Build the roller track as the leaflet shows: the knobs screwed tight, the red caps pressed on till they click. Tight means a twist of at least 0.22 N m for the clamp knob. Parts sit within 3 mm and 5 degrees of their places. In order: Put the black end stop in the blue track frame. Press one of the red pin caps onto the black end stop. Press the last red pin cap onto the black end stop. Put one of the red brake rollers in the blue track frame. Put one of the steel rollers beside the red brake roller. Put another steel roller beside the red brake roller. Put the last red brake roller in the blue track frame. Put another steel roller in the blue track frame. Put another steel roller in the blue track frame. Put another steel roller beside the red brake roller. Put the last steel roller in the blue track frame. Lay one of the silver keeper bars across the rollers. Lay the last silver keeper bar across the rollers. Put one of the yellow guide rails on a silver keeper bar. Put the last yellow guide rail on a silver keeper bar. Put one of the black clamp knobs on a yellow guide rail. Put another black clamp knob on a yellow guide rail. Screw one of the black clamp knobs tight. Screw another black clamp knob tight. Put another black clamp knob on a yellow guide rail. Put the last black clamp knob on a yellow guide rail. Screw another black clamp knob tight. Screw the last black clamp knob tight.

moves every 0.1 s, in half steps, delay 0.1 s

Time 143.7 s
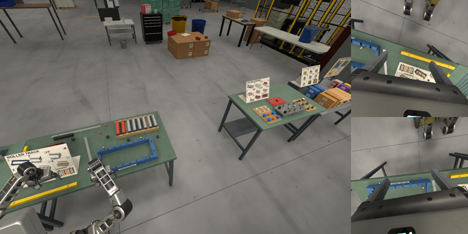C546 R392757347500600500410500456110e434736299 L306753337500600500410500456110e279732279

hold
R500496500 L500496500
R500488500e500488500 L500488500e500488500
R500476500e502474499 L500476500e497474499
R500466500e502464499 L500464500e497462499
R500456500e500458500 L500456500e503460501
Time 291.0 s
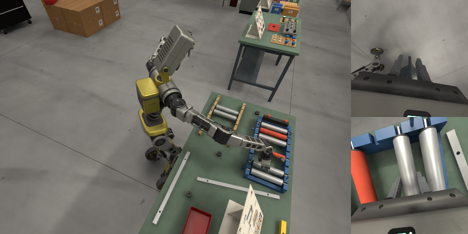C548 R654779393534593484458500409037e568702401 L534753675501600500594499533034e484692623

hold
hold
R500502500500500500514
R500502500500500500510
hold
hold
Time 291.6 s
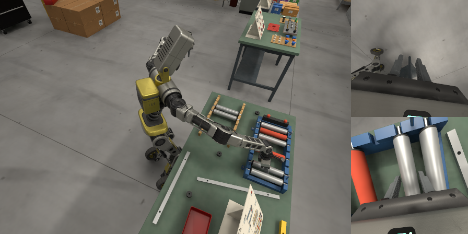C548 R654779393534593484458500409047e568702401 L534753675501600500594499533034e484692623

hold
hold
hold
R500480500
R499458502
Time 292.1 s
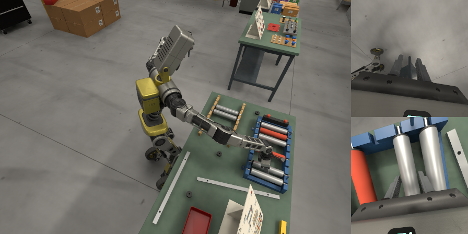C548 R654777393534593484458500409047e568701400 L534753675501600500594499533034e484692623

R496446511500492500500e483490478
R494446528500482500503e479490477
R488458553500466500500
R481472576500450500500
R476486594500440500500
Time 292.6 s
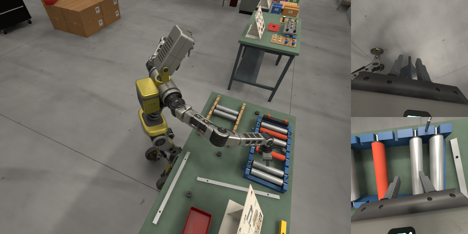C548 R651765404537593493483500402050e562698394 L534753675501600500594499533034e484692623

R474494606501432503500
R472496609501430503500
R470496609500430500500
R469496608500428500500
R466496609502428501500e517492517
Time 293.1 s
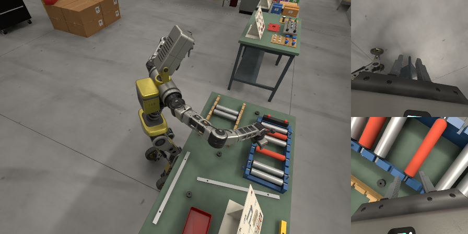C548 R644764431534593515541499409050e561698393 L534753675501600500594499533034e484692623

R466496609502430501500
R467494607500430500500
R467496605502428501500
R466498605502428501500
R466496605500430500500
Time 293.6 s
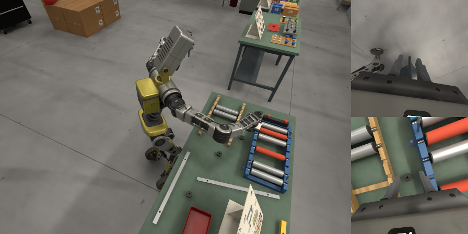C548 R634762464514593535593500463050e569697402 L534753675501600500594499533034e484692622

R466496605500430500500
R464496602500428500500e542494568
R464496602500428500500
R465494600500430500500
R465496600502430501500
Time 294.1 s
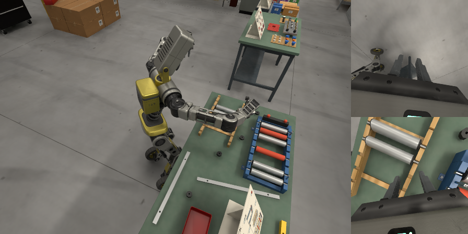C548 R624761492489593535595500530050e581697422 L534753675501600500594499533034e484692623

R466496598502430501500
R467496596500430500500
R468498593500434500500
R472502583500440500500
R478508562500454500500
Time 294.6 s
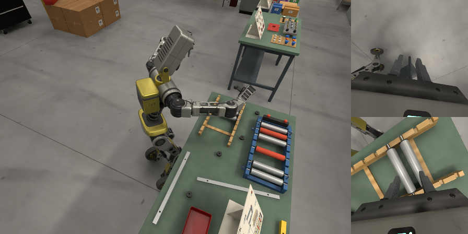C548 R615761518469593522558500581050e586701452 L534753675501600500594499533034e484692623

R486512542501468498500
R494512521501484498500
R497510507500494500500
R500506500
hold
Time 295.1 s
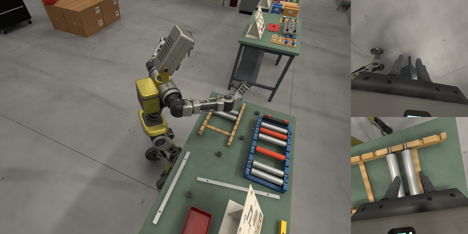C548 R613763524466593517544500590050e585703461 L534753675501600500594499533034e484692623

hold
R500520500
R503542499
R503556499
R500560500
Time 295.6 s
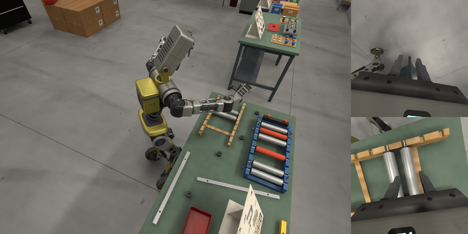C548 R613771524466593517545500589050e584707462 L534753675501600500594499533034e484692623

R498558499
R500550500
R500536500
R500524500
hold
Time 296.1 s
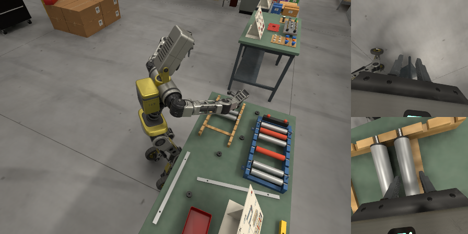C548 R613782524466593517545500589050e583713465 L534753675501600500594499533034e484692623

R500504500
R500500500501500498460
R500500500501500498460
R502498501500500500463
hold
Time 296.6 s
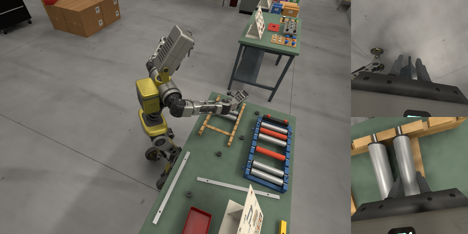C548 R613784524467593517545499589037e583714464 L534753675501600500594499533034e484692623

R500498500
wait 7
R500496500
hold
hold
hold
R500478500
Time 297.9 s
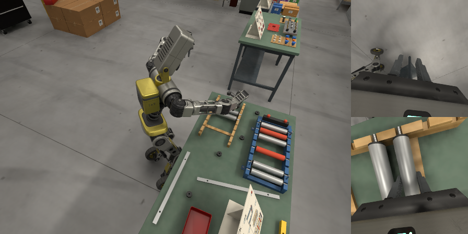C548 R613783524467593517545500589037e583714465 L534753675501600500594499533034e484692623

R500456500
R502440494500504500500e510460480
R505434487500510500500
R510440474500522500500
R517452462500532500500
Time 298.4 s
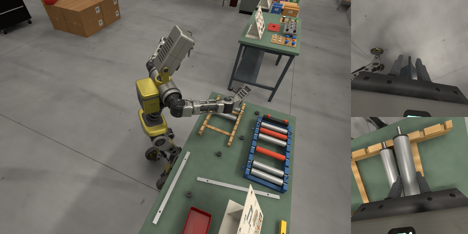C548 R614769521469593520553500585037e585704456 L534753675501600500594499533034e484692623

R523464447500542500500
R527472437501550503500
R528478434501554503500
R530480434500554500500
R528484434500552500500
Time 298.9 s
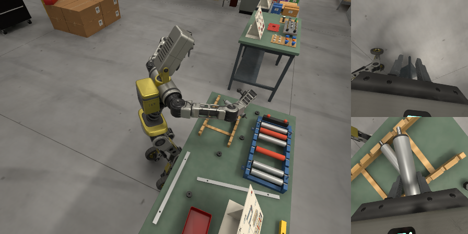C548 R622762504481593532586500551037e584699434 L534753675501600500594499533034e484692623

R529486432500552500500
R531492431500554500500
R531494433500554500500e476484441
R529496432500552500500
R529496430500552500500
